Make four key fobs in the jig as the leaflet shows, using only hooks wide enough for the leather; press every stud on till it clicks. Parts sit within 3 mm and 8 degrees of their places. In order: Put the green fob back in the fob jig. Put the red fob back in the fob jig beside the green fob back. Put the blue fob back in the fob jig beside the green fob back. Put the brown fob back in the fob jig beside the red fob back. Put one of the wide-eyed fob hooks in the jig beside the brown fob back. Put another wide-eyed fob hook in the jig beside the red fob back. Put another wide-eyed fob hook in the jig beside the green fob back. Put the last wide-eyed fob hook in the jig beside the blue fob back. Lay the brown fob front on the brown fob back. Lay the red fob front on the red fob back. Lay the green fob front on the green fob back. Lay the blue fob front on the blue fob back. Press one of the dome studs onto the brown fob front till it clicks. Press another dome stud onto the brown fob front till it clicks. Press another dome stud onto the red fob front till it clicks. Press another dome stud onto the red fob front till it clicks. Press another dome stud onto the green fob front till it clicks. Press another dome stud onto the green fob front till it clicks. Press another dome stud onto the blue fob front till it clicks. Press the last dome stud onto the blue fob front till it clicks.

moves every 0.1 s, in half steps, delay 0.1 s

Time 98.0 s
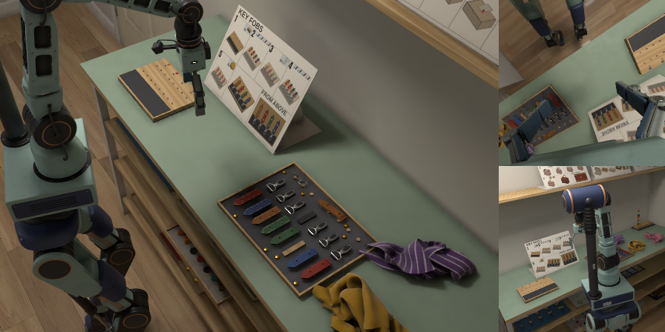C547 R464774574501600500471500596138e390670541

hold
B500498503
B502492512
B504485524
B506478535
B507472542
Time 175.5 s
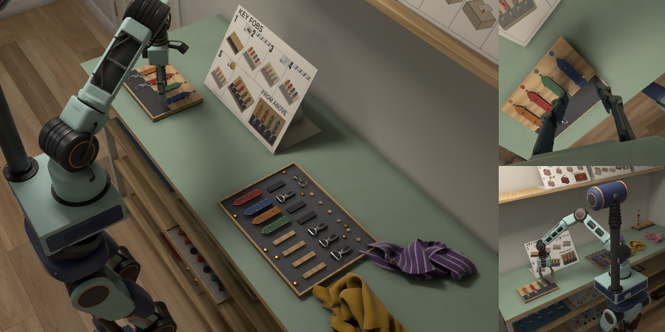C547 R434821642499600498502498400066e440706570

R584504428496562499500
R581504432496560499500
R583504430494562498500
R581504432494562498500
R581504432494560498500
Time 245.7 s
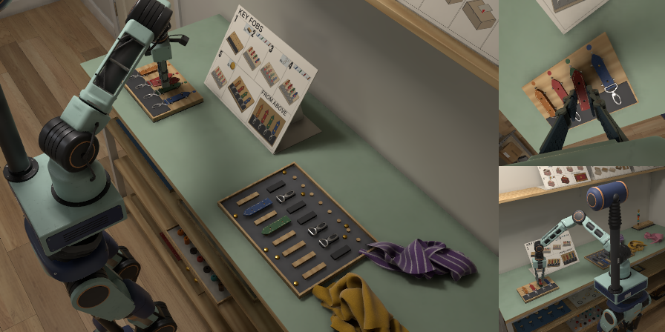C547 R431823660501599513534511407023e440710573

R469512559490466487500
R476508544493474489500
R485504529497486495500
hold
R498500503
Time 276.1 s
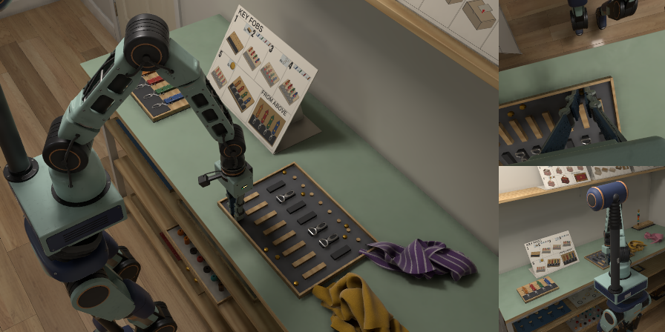C547 R492834522503600502442500581012e448688515

R500482500
R500470500
R500462500
R500466500
R500476500
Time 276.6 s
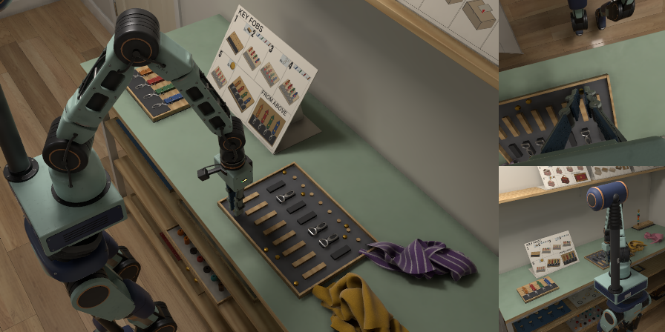C547 R492827522503600502442500581012e444685514

R503488500
hold
R500500500
hold
R499500502
R495500509
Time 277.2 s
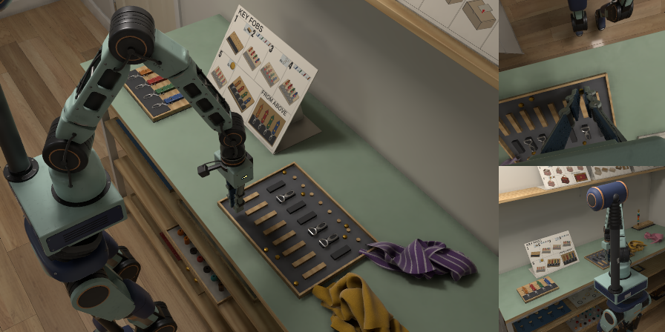C547 R492825522503600502442500581012e441683514

R490498523
R480498545
R470498568
R462498587
R458496596
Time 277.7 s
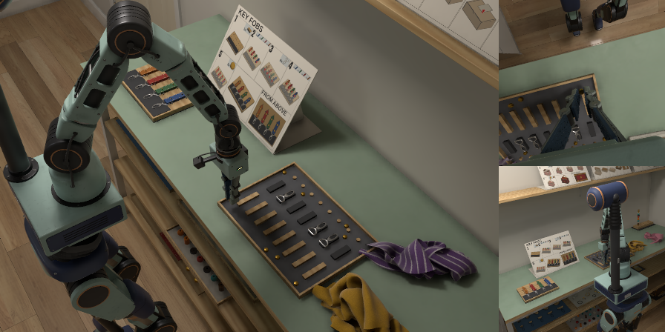C547 R488825532503600502442500581012e439682519

R455496600
R455496600502502501500
R456496602
R457496604e487502543
R457498601e487504543
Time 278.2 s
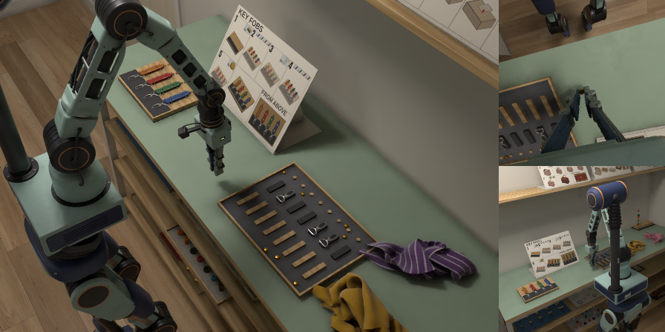C547 R477824559503600502442500582012e433681533

R455498600e484506546
R456496602e483508548
R457496601500500500500e483512548
R456496602
R457496601
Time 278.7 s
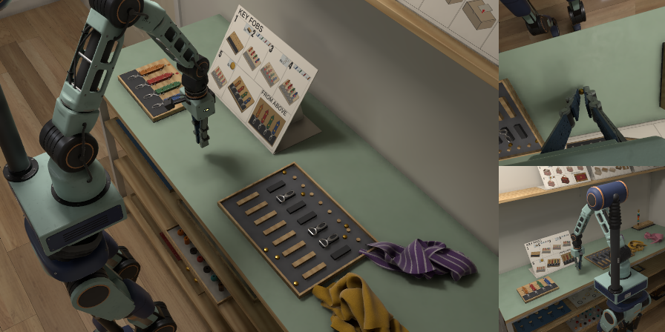C547 R465823587503600502442500582012e429683546

R455496600502502501500
R455498600
R456498602
R456498602
R457498601
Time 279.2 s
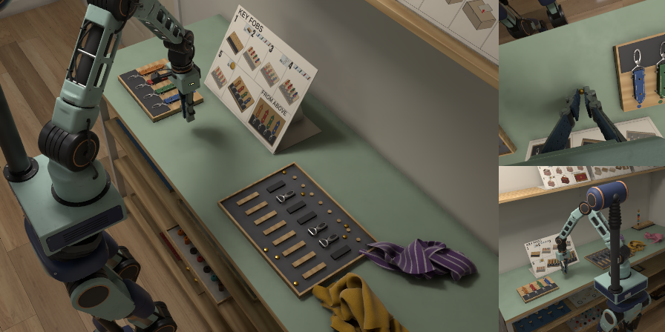C547 R453822615503600502443500582012e424688560

R457496601
R456496602
R457498601
R457498601
R456498602
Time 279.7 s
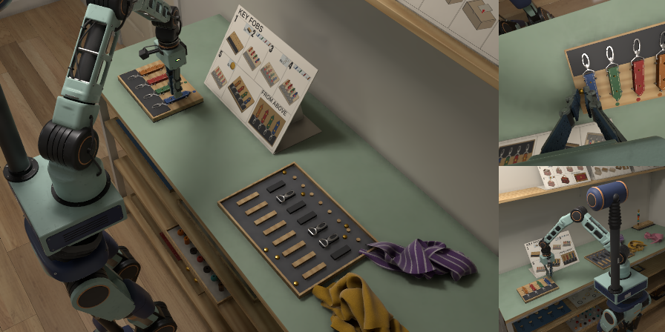C547 R441821643503600501443500582012e419698575

R456498602501502498500
R456498602
R457498601
R458498599
R461502592
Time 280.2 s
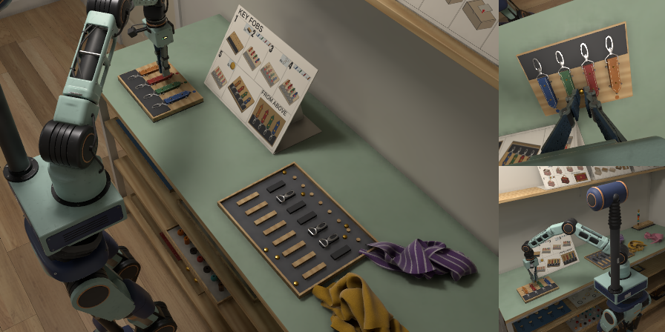C547 R430820670503600501444501583012e412716591

R466508580
R478514551
R488516529
R497508513
hold
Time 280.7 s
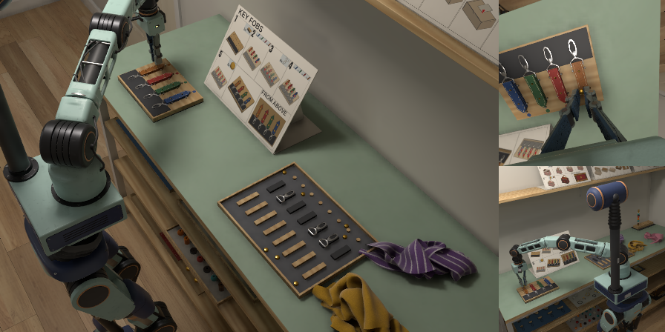C547 R422822687503600501445501583012e407739600

R502500501
hold
R500500500
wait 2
R500506500
R500512500
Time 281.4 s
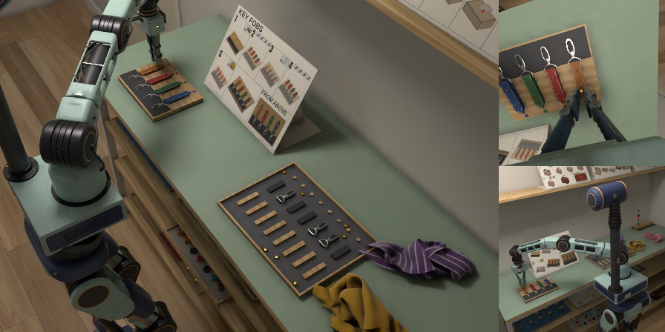C547 R422823688503600502445500583012e407740601

R498516499
R498520499
R498520499
R500518500
R500512500
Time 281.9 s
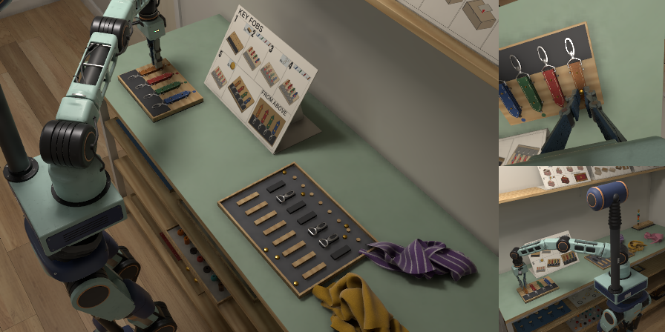C547 R422827688503600502445500583012e407742601

R500512500
hold
R500510500
R500502500
R500496500
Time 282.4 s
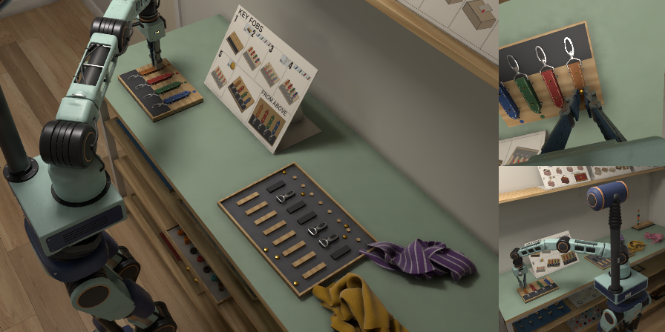C547 R422828688503600502445500583012e407742601

R500494500
hold
hold
hold
hold
hold
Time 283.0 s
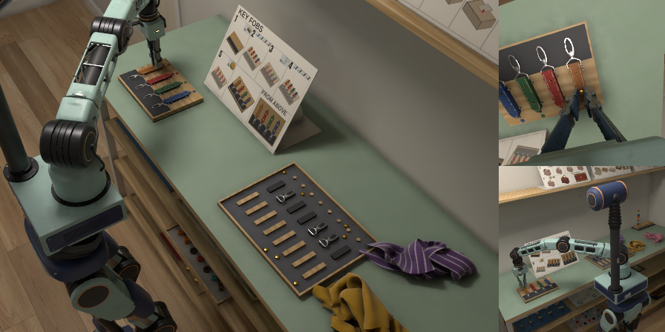C547 R422827688503600502445500583012e407742601

hold
R502504501
R502506501
R502506501
R500502500500500500515
R500502500500500500509
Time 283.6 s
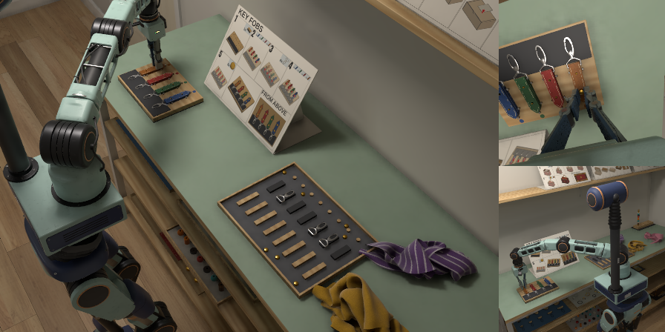C547 R422828688503600502445500583012e407743601

hold
hold
hold
hold
R500492500
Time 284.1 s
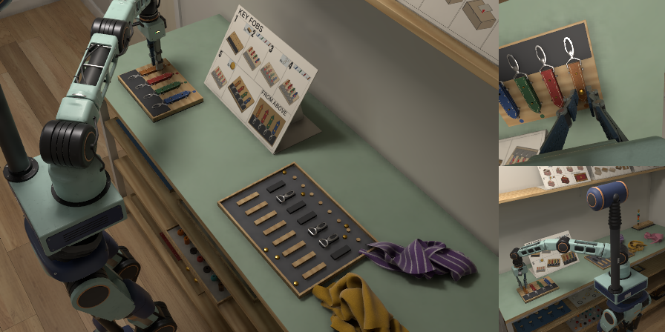C547 R422828688503600502445500583021e407743601

R502480497
R508464486
R515456471
R528468445
R537488420
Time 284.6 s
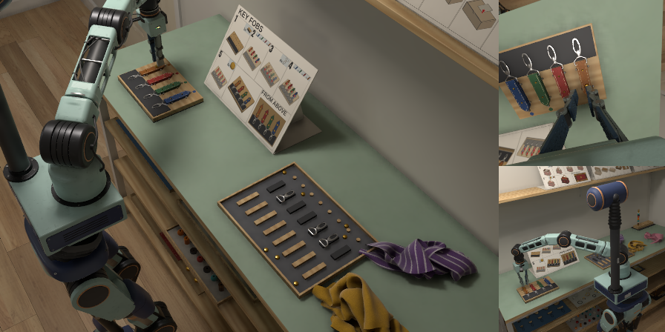C547 R424820684503600502444500583021e408733599

R545498406499500502500
R546502402
R546504399
R546504399
R546504402
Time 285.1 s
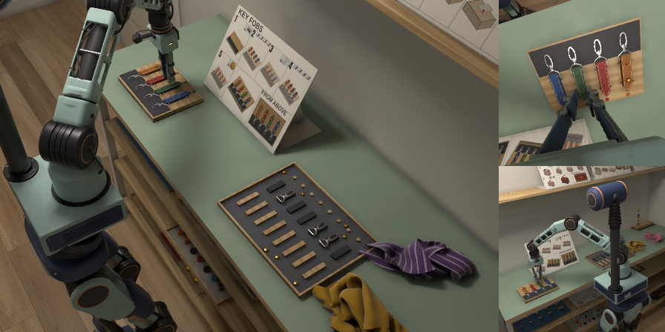C547 R436820658503600503444499583021e415708584

R547504405
R546504402
R548504400497498500500
R546504402
R548504403
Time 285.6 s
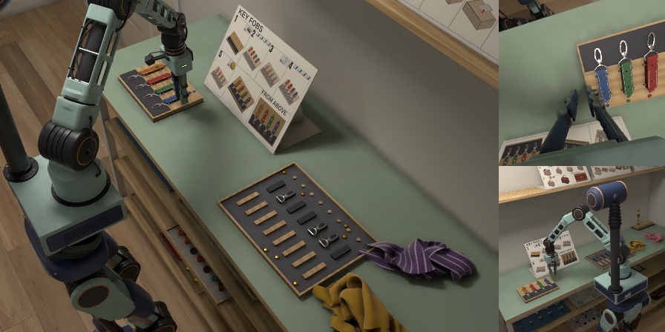C547 R449822631503600502443500582021e421695570

R547502405
R548502400498500503500
R546504402
R547504405
R548504403
